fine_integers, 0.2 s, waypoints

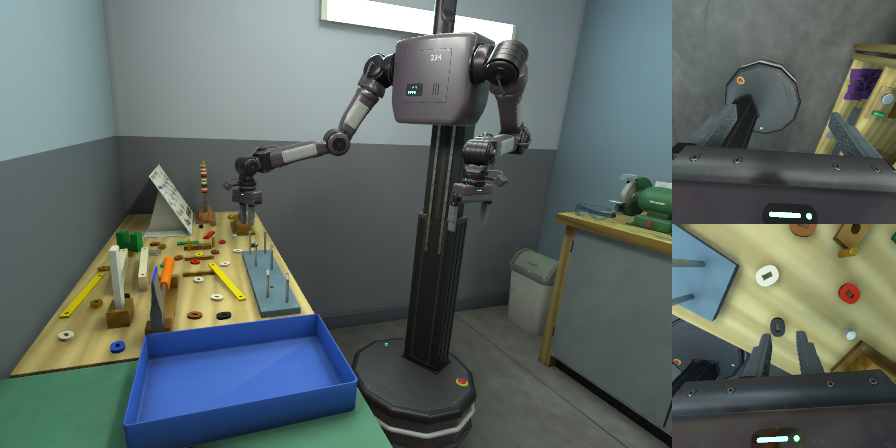R 471 -498 879, 0 0 -100, 16 -99 0, 29. L 222 240 984, 0 0 -100, 93 -36 0, 110. Base. Camera 1273 666 1252, -72 -64 -26, -67 74 5
47068,-49797,87938,-31284,-2587,-42,2867,22201,23971,98426,25898,17777,-58,11000,0,0,0

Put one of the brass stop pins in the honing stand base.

47126,-49790,87915,-31282,-2586,-35,2867,22261,23980,98408,25902,17778,-60,11000,5255,2007,-653
